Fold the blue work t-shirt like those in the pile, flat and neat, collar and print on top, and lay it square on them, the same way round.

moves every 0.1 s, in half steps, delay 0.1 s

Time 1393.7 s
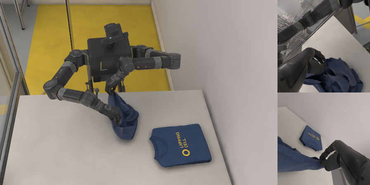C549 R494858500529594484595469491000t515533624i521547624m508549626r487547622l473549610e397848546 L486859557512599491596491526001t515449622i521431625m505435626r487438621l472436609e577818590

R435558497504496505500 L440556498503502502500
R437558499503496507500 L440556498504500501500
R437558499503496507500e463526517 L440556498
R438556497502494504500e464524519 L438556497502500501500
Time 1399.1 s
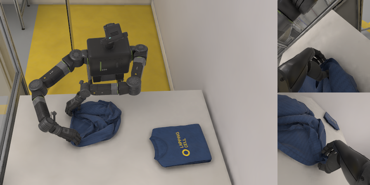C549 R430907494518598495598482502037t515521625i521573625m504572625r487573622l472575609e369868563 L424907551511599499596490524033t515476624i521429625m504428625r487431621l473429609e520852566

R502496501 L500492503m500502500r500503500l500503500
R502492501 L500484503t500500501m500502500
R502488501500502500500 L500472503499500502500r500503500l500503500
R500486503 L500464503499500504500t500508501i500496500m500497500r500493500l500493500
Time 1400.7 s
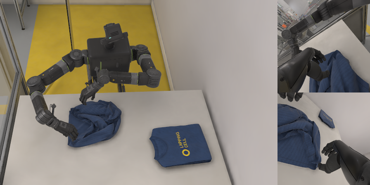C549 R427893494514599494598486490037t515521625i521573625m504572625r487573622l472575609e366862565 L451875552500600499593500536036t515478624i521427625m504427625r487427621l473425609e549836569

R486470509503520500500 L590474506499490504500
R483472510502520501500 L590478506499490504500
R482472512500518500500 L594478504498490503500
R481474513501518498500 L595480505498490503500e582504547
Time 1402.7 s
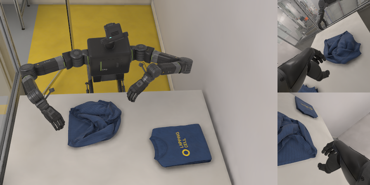C549 R409877503512599492582486445037t515521625i521573625m504572625r487573622l472575609e350855584 L520864553489599491580514558036t515478624i521427625m504427625r487427621l473425609e605846612

R500496503
L502498504500498500500
hold
hold
R500496503
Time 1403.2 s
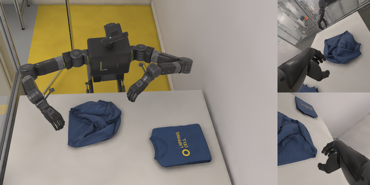C549 R409877503512599492582486445037t515521625i521573625m504572625r487573622l472575609e350855584 L520864553489599491580514559036t515478624i521427625m504427625r487427621l473425609e605846612

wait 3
B499500499
B490503491
L500498503 B475508477
B462513465
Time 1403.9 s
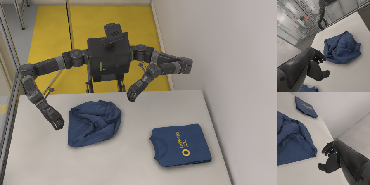C549 R408878504512599492582486444037t515521625i521573625m504572625r487573622l472575609e350855587 L519865553489599492580514558036t515478624i521427625m504427625r487427621l473425609e605846613

B454515458
B454515458
B461513465
B475509477
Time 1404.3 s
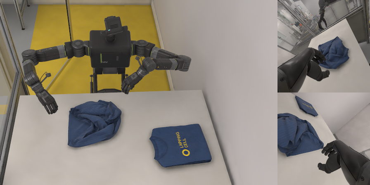C549 R394876535511599490574485435037t515521625i521573625m504572625r487573622l472575609e346855622 L510864570488599492587514548036t515478624i521427625m504427625r487427621l473425609e602846617

B491503491
hold
hold
hold
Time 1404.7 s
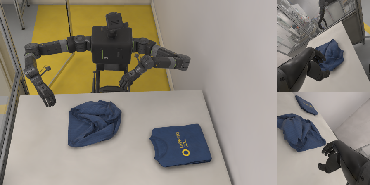C549 R390877544510599490572486432037t515521625i521573625m504572625r487573622l472575609e346855633 L507865574488599493588514545036t515478624i521427625m504427625r487427621l473425609e601846618

hold
hold
hold
hold
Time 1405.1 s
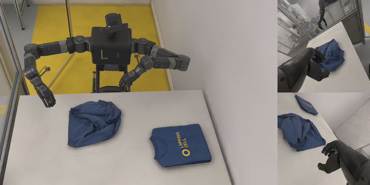C549 R390877544510599490572486432037t515521625i521573625m504572625r487573622l472575609e345855634 L507864574488599493588514545036t515478624i521427625m504427625r487427621l473425609e601846618

hold
hold
hold
L495502504500498500500i500499500r500501500l500501500
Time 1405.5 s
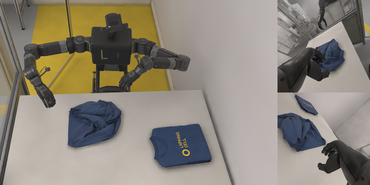C549 R390877543510599490572486432037t515521625i521573625m504572625r487573622l472575609e345855633 L507865574488599494588514545036t515478624i521427625m504427625r487427621l473425609e601846618

L488506503500494500500t500495499i500502500m500501500
L479514505500490500500t500499500i500501500
L474518506500486500500t500497500
L465524507500480500500t500493499i500503500m500502500
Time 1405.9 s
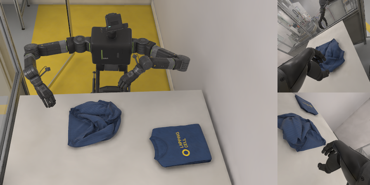C549 R390877543510599490572486432037t515521625i521573625m504572625r487573622l472575609e345855633 L505866574488599493587514548032t515476624i521428625m504428625r487428621l473426609e600846617

L460530508500478500500t500502500i500500501m500501500
L455536507501474498500
L453544508501470498500t500505501i500499500m500499500
R502498501 L455546507500470500500
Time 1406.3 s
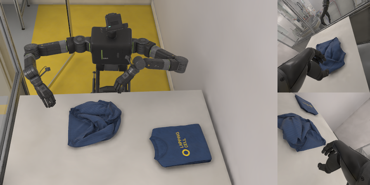C549 R390877543510599490572486432037t515521625i521573625m504572625r487573622l472575609e345855633 L497872575490599492579513560032t515476624i521429626m504429625r487428621l473426609e596845611

L458548507500470500500
L464550506500470500500
L466552505501468498500e448506455
L471554506503470500500e446510458
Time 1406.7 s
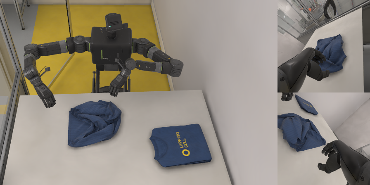C549 R390877543510599490572486432037t515521625i521573625m504572625r487573622l472575609e346855633 L488882576492599491564512576034t515478624i521429625m504428625r487428621l473426609e587846602

L475552504501472498500
L479552505501478498500
L483548503500484500500
L489544502500488500500
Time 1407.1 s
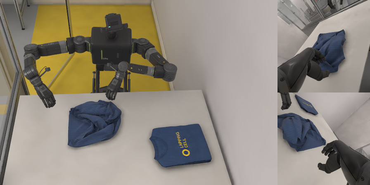C549 R390877543510599490572486432037t515521625i521573625m504572625r487573622l472575609e345855633 L483893576495599491549510587034t515478624i521429625m504428625r487428621l473426609e577849595

L492540501501490498500
L494534501501492498500
L494530501500494500500
L497522500500496500500
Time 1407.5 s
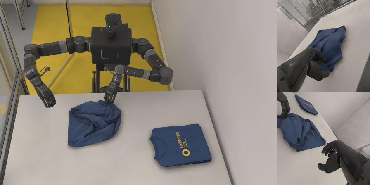C549 R390877543510599490572486432037t515521625i521573625m504572625r487573622l472575609e345855633 L480902576496600492543509590034t515478624i521429625m504428625r487428621l473426609e572854592

L499514502500496500500
L502508501
Le500496500
hold
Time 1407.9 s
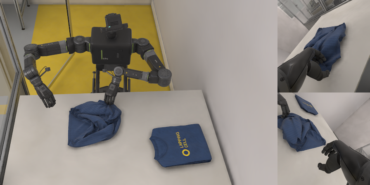C549 R390877543510599490572486432037t515521625i521573625m504572625r487573622l472575609e345855633 L480906576497600492540509591034t515478624i521429625m504428625r487428621l473426609e570857591

hold
hold
L500500503
L500502503499498502500
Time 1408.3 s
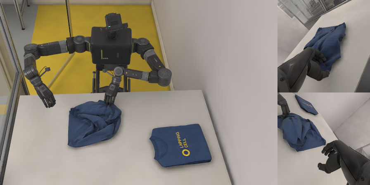C549 R390877543510599490572486432037t515521625i521573625m504572625r487573622l472575609e346855633 L480906576497600492540509591034t515478624i521429625m504428625r487428621l473426609e571856591

L499506504496496502500
L499508504496496502500
L499510504496496502500
L500508503496496502500
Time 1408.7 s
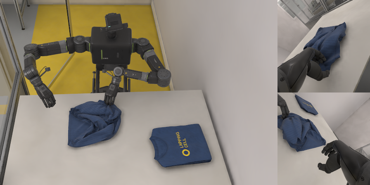C549 R390877543510599490572486432037t515521625i521573625m504572625r487573622l472575609e346855633 L479907577496599490538511592034t515478624i521429625m504428625r487428621l473426609e570858591

L500506503496496502500
L500504503
hold
hold
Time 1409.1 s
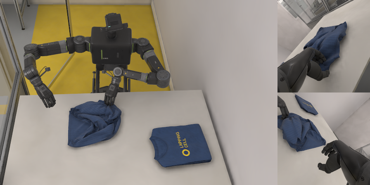C549 R390877543510599490572486432037t515521625i521573625m504572625r487573622l472575609e346855633 L479909577495599488536513592034t515478624i521429625m504428625r487428621l473426609e569859591

hold
L502500501
L502502501
L502504501
L502506501
L502506501
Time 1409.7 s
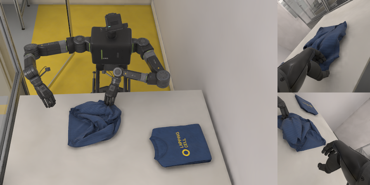C549 R390877543510599490572486432037t515521625i521573625m504572625r487573622l472575609e346855633 L479910577495599488536513592034t515478624i521429625m504428625r487428621l473426609e569860591

L502506501
L500504500
L502506501
hold
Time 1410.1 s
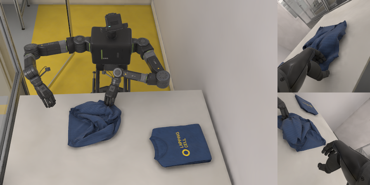C549 R390877543510599490572486432037t515521625i521573625m504572625r487573622l472575609e346855633 L479911577495599488536513592034t515478624i521429625m504428625r487428621l473426609e569861591

hold
L502504501
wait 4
Lt500495500i500505500m500504500r500505500l500505500
hold
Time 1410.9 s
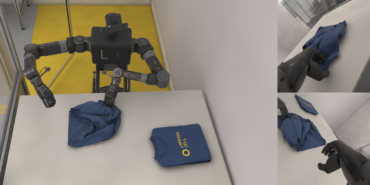C549 R390877543510599490572486432037t515521625i521573625m504572625r487573622l472575609e346855633 L479911577495599488536513592034t515478624i521429625m504428625r487428621l473426609e569861591

Li500505500m500504500r500505500l500505500
Lt500495500i500505500m500504500r500505500l500505500
Li500505500m500504500r500505500l500505500
Lt500495500i500506500m500504500r500505500l500505500
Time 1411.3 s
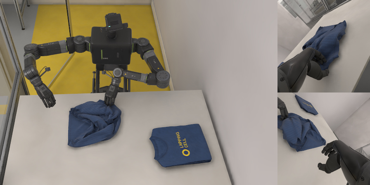C549 R390877543510599490572486432037t515521625i521573625m504572625r487573622l472575609e346855633 L479911577495599488536513592024t515474624i521435626m504433625r487434621l473432609e569861591

L503504500t500495500i500506500m500505500r500505500l500505500
Lt500495500i500506500m500505500r500505500l500505500
Lt500495500i500506500m500505500r500505500l500505500
L502506501t500495500i500506500m500505500r500505500l500505500
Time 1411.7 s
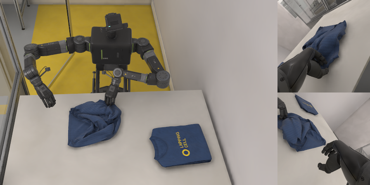C549 R390877543510599490572486432037t515521625i521573625m504572625r487573622l472575609e346855633 L479911577495599488536513592013t515469625i521442626m504439625r487441622l473439609e569861591

Lt500495500i500506500m500505500r500505500l500505500
L502504501t500494500i500507499m500505500r500505500l500505500
Lt500494500m500505500r501506500l500506500
Lt500493500m500505500r501506500l500506500
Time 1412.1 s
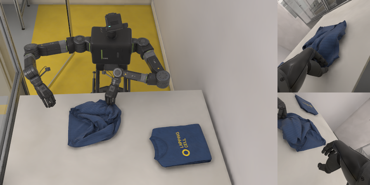C549 R390877543510599490572486432037t515521625i521573625m504572625r487573622l472575609e346855633 L479911577495599488536513592003t515465625i522449626m504445626r487447622l473445609e569861591

L503506500t500491499i499503499m500506500r500505500
Lt501489498m500506499
L503506500t501488497i499505498m500502499
Lt503476491i499512495m500504497
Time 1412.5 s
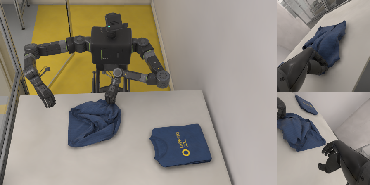C549 R390877543510599490572486432037t515521625i521573625m504572625r487573622l472575609e346855633 L479911577495599488536513592000t514463626i521450625m504451626r487453622l473451610e569861591

Lt504465483i498519491m501507495
L502502501t505466481i497519490m501508495
Lt506469483
L500504503
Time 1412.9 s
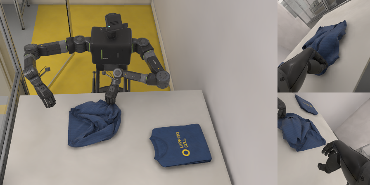C549 R390877543510599490572486432037t515521625i521573625m504572625r487573622l472575609e346855633 L479911576495599488536513592000t513452623i521453625m504451625r487453622l473451609e569861591

Lt506473485i497518491
L502504501500498500500
hold
L502506501
hold
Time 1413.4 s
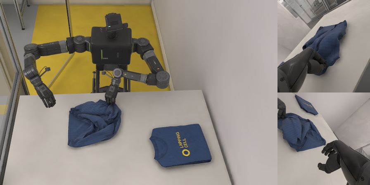C549 R390877543510599490572486432037t515521625i521573625m504572625r487573622l472575609e346855633 L479911576495599487535514593000t513452623i522453625m504451624r487453622l473451609e568862590

hold
hold
hold
hold
hold
L503504502
hold
hold
hold
hold
L502506501
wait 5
L503504502
hold
hold
L503498502
L503490502500502500500
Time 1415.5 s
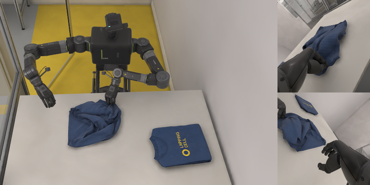C549 R390877543510599490572486432037t515521625i521573625m504572625r487573622l472575609e346855633 L479911576495599487535514593000t513452623i522453625m504451624r487453622l473451609e568862591

L504480501
L504468501500504500500
L506460499500504500500
L510454497500506500500
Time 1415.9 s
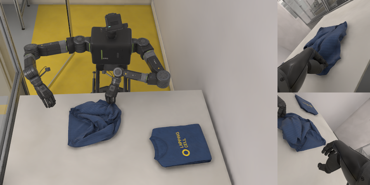C549 R390877543510599490572486432037t515521625i521573625m504572625r487573622l472575609e346855633 L479908576495599487537514592000t513452622i522453625m504451625r487453622l473451609e569860591

L511450495500506500500
L513444492500506500500e520460510
L515442489500506500500e525458513
L519440487500508500500t502502501i499499500m500499500r500496500l500496500
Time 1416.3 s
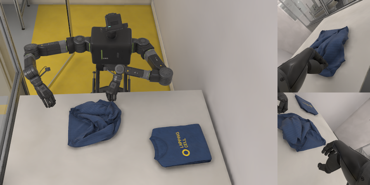C549 R390877543510599490572486432037t515521625i521573625m504572625r487573622l472575609e346855633 L481899575495599488540514591000t513452622i522453625m504451625r487453622l473451609e573854592

L525440483499510502500m500499500
L528440478499510502500t501502500i500499500m499500500
L533442472498512503500t502495497i500504498m500502499
L539442467496514502500t501500499i500501500m499500500
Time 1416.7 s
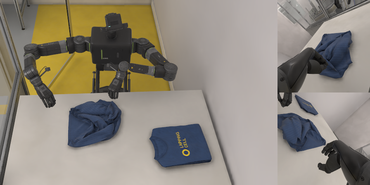C549 R390877543510599490572486432037t515521625i521573625m504572625r487573622l472575609e346855633 L485887571493599487546514588000t513454623i522449626m504449625r487450622l473447609e580847597

L544444460496514502500i500501500
L546444457496512502500i500501500
L550448452498512503500
L552452449498514503500
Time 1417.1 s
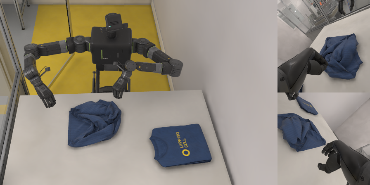C549 R390877543510599490572486432037t515521625i521573625m504572625r487573622l472575609e346855633 L493876563491599486553517583000t513454622i523450626m503450625r487449622l473447609e588845604

L553458447496514502500t500501500i500499500m500499501e527498527
L554464445496514502500e521498522
L554474445497512500500i500499500
L554480445496512502500
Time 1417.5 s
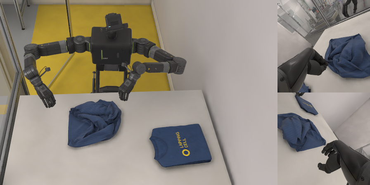C549 R390877543510599490572486432037t515521625i521573625m504572625r487573622l472575609e345855633 L503868552488598485561519577000t512456623i522451625m503449626r487449622l473447609e594844609

L553490447498514503500
L550494448499514502500t501499499i501497501
L549498446499514502500
L546498447497514500500m501501499
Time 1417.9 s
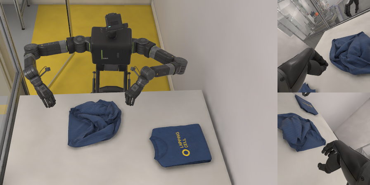C549 R390877543510599490572486432037t515521625i521573625m504572625r487573622l472575609e345855633 L513865541485598486567521571000t512456623i522452625m502448626r487449622l473447609e596847611

L549500446497514500500
L549498446499514502500
L547500445499514502500
L545498444497514500500
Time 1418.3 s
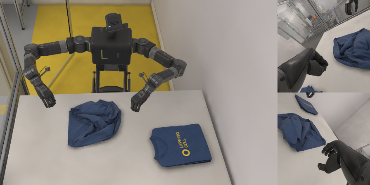C549 R390877543510599490572486432037t515521625i521573625m504572625r487573622l472575609e345855633 L522865530483598486574522564000t512456622i523451625m503448626r487449622l473447609e594850609

L543498447497514500500e475498477
L541498451499512502500
L536498457499510502500
L533498462500510500500
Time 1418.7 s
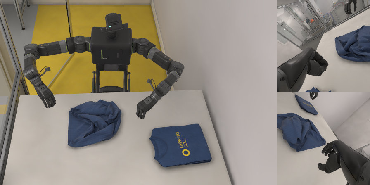C549 R390877543510599490572486432037t515521625i521573625m504572625r487573622l472575609e345855634 L531865519481597487579523557000t512456622i523451625m503448626r487449622l473447609e589850604

L529498467498508499500
L526498467497506500500
L523498472497506500500
L521498478500506500500
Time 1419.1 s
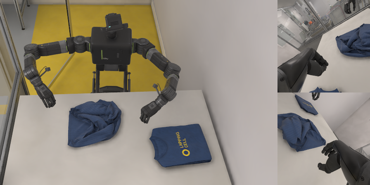C549 R390877543510599490572486432037t515521625i521573625m504572625r487573622l472575609e345855634 L536865511480597488582524552000t512456622i523451625m503448626r487449622l473447609e582849598

L516496485500504500500m500502500
L511498488
L506498495
Lm500501499
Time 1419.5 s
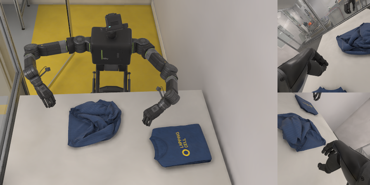C549 R390877543510599490572486432037t515521625i521573625m504572625r487573622l472575609e345855634 L539865507479597488584524549000t512456622i523451625m503449626r487449622l473447609e577848595

Li500499500
hold
hold
L497498508t501501500i501495501m500499499r500498500l499498500
